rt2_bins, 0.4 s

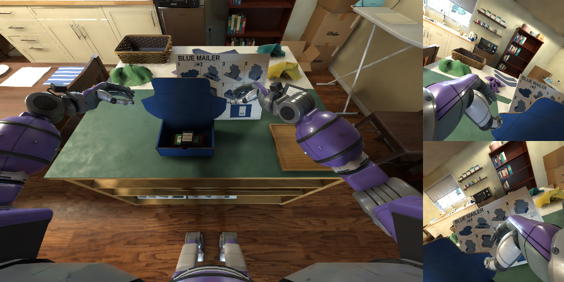R 534 -88 216, 22 84 -50, 97 -25 0, 35, tips 15 22 124, 21 72 125, 4 72 125, -12 73 122. L 531 309 218, 23 -84 -50, -96 -26 0, 36, tips 15 -22 124, 21 -72 125, 4 -72 125, -12 -73 121. Base. Head 0 57. Camera 100 0 578, 54 0 -84, 0 -100 0

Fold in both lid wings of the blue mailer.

0 130 132 126 128 128 128 173 128 131 128 128 125 128 128 125 128 128 124 128 130 124 126 128 128 128 174 128 123 128 128 131 128 128 131 128 128 133 128 128 128 128 128 128
